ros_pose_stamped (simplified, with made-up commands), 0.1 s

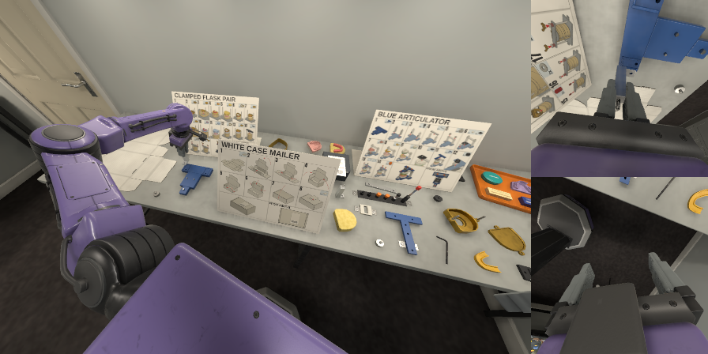R 401 -399 254, 0 0 -100, 71 -71 0, 94. L 445 654 108, -8 30 -95, -97 -26 0, 17. Base. Head 29 52. Camera 115 38 674, 54 30 -79, 49 -87 0
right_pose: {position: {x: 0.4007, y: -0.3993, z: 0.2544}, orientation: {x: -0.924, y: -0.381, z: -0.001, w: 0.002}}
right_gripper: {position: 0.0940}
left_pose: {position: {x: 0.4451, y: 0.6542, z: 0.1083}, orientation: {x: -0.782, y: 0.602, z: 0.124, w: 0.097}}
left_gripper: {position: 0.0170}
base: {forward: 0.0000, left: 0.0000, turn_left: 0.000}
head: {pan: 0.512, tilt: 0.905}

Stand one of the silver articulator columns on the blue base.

right_pose: {position: {x: 0.4008, y: -0.3999, z: 0.2538}, orientation: {x: -0.924, y: -0.381, z: -0.001, w: 0.002}}
left_pose: {position: {x: 0.4439, y: 0.6544, z: 0.0931}, orientation: {x: -0.785, y: 0.599, z: 0.123, w: 0.097}}
left_gripper: {position: 0.0000}
base: {forward: 0.0000, left: 0.0000, turn_left: 0.001}
